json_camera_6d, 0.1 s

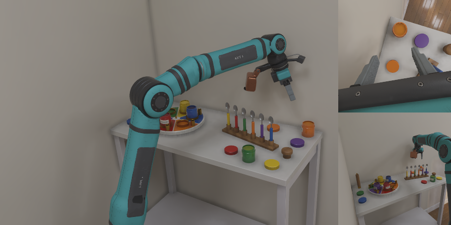R 497 -76 1578, 43 84 34, -13 43 -89, 67. Base. Camera 1690, -11 -90 -42
{"arm": {"position": [0.497, -0.076, 1.578], "rotation": [0.892, -0.340, -0.299, -0.135, 0.431, -0.892], "gripper": 0.067}, "base": [0.000, 0.000, 0.000]}

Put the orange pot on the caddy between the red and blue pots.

{"arm": {"position": [0.547, -0.042, 1.569], "rotation": [0.869, -0.386, -0.308, -0.126, 0.429, -0.894], "gripper": 0.067}, "base": [0.000, 0.000, 0.000]}
